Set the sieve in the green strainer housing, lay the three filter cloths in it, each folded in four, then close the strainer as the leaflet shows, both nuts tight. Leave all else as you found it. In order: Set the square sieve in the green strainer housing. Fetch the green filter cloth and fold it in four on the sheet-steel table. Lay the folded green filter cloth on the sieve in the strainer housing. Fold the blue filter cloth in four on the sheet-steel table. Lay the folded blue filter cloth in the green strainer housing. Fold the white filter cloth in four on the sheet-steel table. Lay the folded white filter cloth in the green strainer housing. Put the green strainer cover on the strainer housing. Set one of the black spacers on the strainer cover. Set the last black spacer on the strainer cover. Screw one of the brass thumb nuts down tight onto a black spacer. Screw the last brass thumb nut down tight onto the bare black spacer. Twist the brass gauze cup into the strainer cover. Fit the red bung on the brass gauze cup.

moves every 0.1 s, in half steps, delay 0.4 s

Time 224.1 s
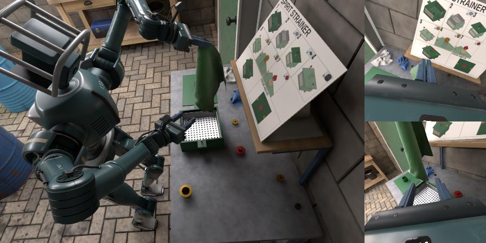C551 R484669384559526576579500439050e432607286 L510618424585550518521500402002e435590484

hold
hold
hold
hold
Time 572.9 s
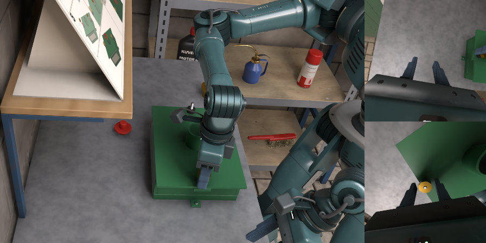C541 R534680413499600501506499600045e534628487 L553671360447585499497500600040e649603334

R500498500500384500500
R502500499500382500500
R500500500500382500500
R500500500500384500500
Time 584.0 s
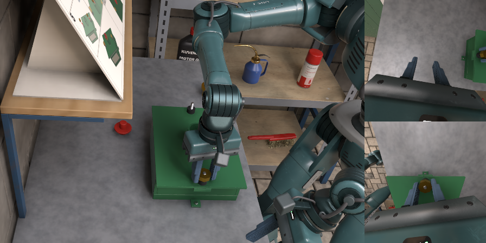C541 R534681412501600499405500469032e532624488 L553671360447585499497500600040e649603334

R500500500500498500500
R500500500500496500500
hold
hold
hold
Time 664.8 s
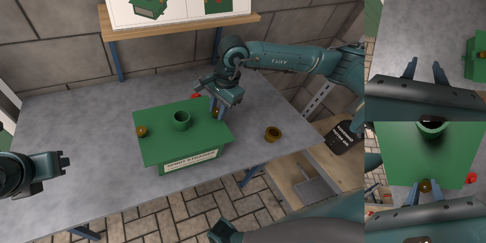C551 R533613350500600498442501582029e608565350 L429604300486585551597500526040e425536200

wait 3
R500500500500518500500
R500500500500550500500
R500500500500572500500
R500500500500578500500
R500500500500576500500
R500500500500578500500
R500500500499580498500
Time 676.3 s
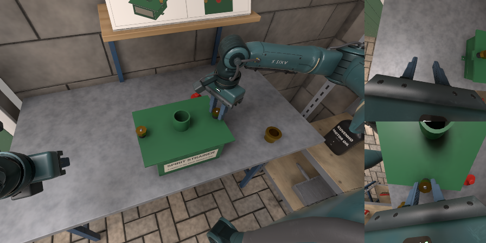C551 R533613350500600499438500579029e608565350 L428604300486585551597500526040e425536200

R500500500500510500500
R500500500500498500500
R500500500500496500500
hold
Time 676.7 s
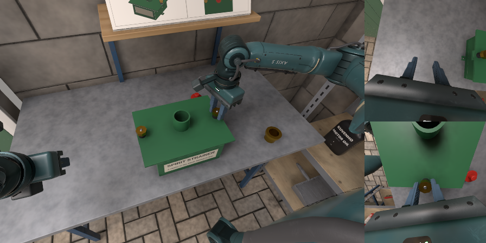C551 R533613350500600499446500584029e608566350 L429604300486585551597500526040e425536200

hold
hold
R500500500500498500516
hold
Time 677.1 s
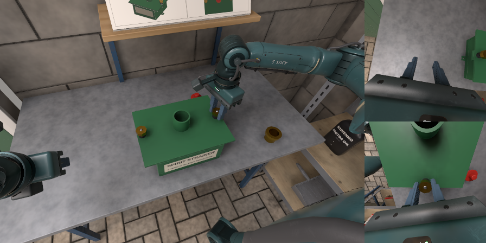C551 R533613350500600499447500585029e608566350 L429604300486585551597500526040e425536200

hold
hold
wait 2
R500480500500502500533 L513498509497498497506
R504460498500504500500 L529494520491494495500
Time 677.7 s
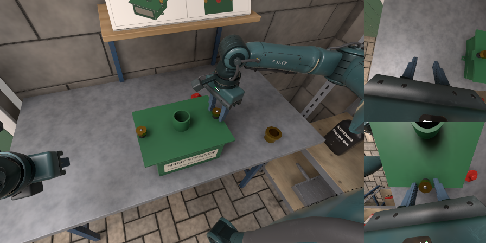C551 R533613350500600499446500584045e608566350 L429604300486585551597500526040e425536200

R519452498500506500500 L544490529486492493500
R539452498502508499500 L553490535483490492500
R559468495502506499500 L557488538483488492500
R574488493500504500500 L559488537482488490500
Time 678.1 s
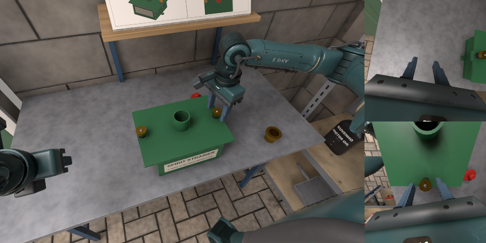C551 R533610350500600500447500585058e608565350 L431603301487586549596499527044e426536202

R580500492498504501500 L559488537482490490500
R580504492498506501500 L557488538482490490500e532486576
R576512489499506498500 L557492538482488490500e537490576
R574522488499506498500 L556496536481486493500e541494571
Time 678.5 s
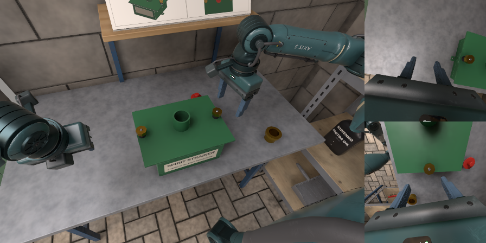C551 R543602349500600501451499587078e615558349 L442601309489592537594497535046e428533216

R574528488500506500500 L551502536481486493500
R573532487500506500500 L548504533481486493500
R570536486500506500500 L547506531481486493500
R565540488500504500500 L545510530481486493500
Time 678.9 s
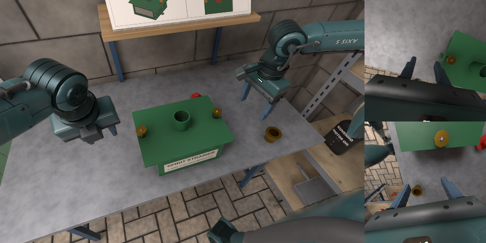C551 R559603347500600500454500589078e633539339 L453599317493596525590495543046e435530233

R549546491500504500500 L542514529484488494500
R532550494 L538520527487490495500
R519544498 L527526516492494497500
R508534499 L514526507497498499500
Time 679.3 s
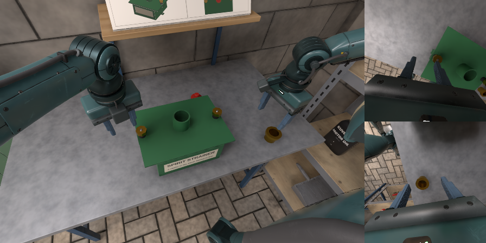C551 R575610344500600500459500591078e640522327 L464599325497599510585497553046e445532248

R502518499 L504516500
hold
L500500500
hold
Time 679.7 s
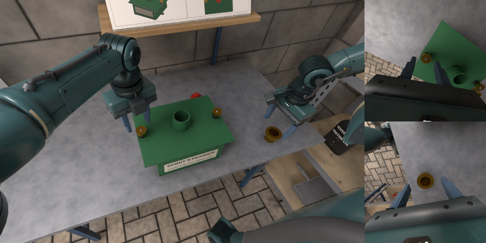C551 R583621343500600500460500592078e640519326 L473604330500600500580500560046e455537258

R500502500 Le501496502
R505512502e502506504 L502510499
R512522503e503510501 L502522499
R513526505 L503526501
R511526504 L501522502
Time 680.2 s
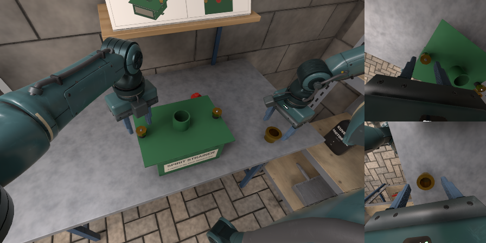C551 R583623343500600500460500592078e639521327 L473605330500600500580500560046e455538258

R507530501 L500524500e503506503
R504530500 L500522500
R500518500 L500512500
hold
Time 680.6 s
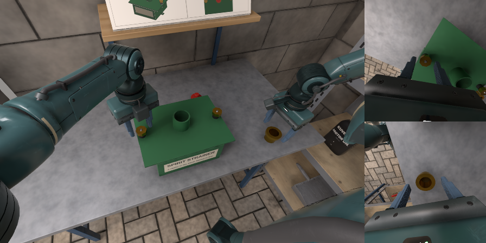C551 R585627343500600500460500592078e639522328 L474609330500600500580500560046e455540259

hold
hold
R500500500500500500460 L498500501500502500460
R500500500500500500460 L498500501500502500460
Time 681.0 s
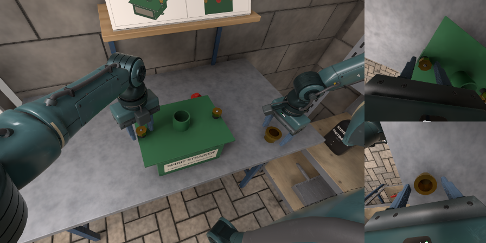C551 R586633344500600500460500592078e638525330 L474613330500600500580500560046e456541259

R500500500500500500460 L500500500500500500460
R500500500500500500460 L502500499500500500467
R500500500500500500460
R500500500500500500490
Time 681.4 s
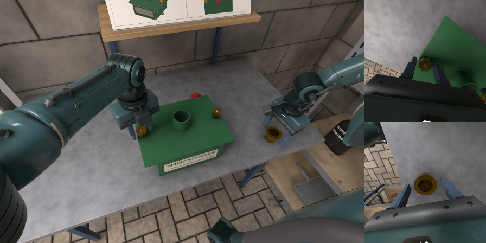C551 R586632344500600500460500592073e638525330 L474613330500600500581500559037e456541259

R500500500500500500490
R500500500500500500490
hold
hold
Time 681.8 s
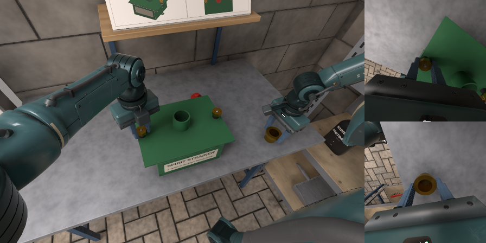C551 R586632344500600500460500592053e638525330 L474613330500600500581500559029e456542259

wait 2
L500500500500504500500
L500500500500508500500
L500500500500512500500
L500500500500512500500
L500500500500510500500
L500500500500500500500
hold
L500500500500498500500
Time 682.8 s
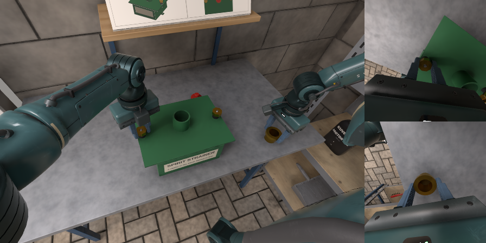C551 R586632344500600500460500592053e638525330 L474613330500600500582500557029e456542259

hold
hold
L500500500500498500517
hold
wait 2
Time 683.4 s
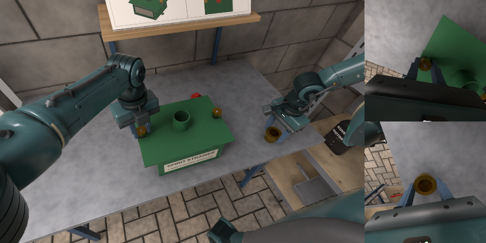C551 R586632344500600500460500592053e638525330 L474613330500600500583500555029e456542259

hold
hold
R500482500 L500488500
R500460500 L500474500
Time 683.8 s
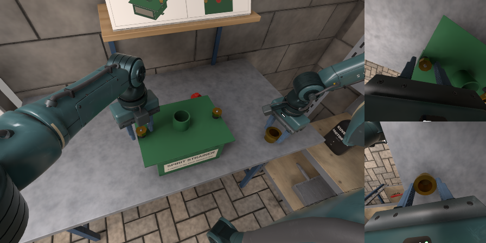C551 R586632344500600500460500592053e638525330 L474614330500600500583500556046e456542259

R495440498 L497460497503502501500
R488428499 L493454494
R477428497 L483458488507504501500
R465432496 L477468482512506503500
R456436496 L470480478513508505500e462470460
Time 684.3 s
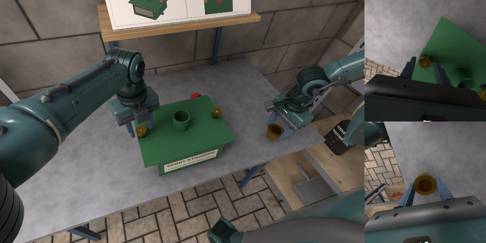C551 R586627344500600500460500592053e639522328 L474610330500600500583500556046e456540259

R453438497 L470488478513508505500e463476457
R448442497 L470490478515508504500
R443448495 L470492478516508506500
R435458497 L470496478516508506500
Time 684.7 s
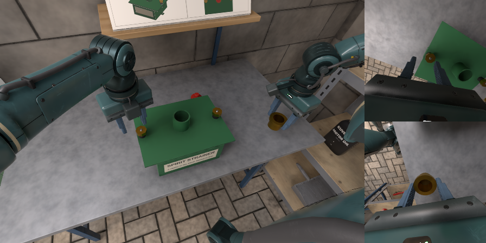C551 R580611343500600500460500592053e641517323 L470601327498600507585498553046e450535253

R429468499 L472498477513508505500
R426478501 L471500480513508505500
R424484502 L471502480514508507500
R424486502 L473504479514508507500
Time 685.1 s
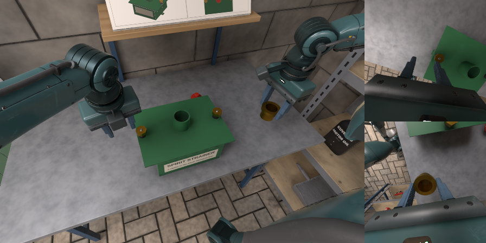C551 R568598342500600500460500592053e640522327 L463599322494598519588496547046e442531244

R423488500e400598550 L474504481514508507500
R423490500e400560541 L472506482514508507500
R422492502e406530534 L474508481512508508500
R422498507e414508528 L474506481512508508500
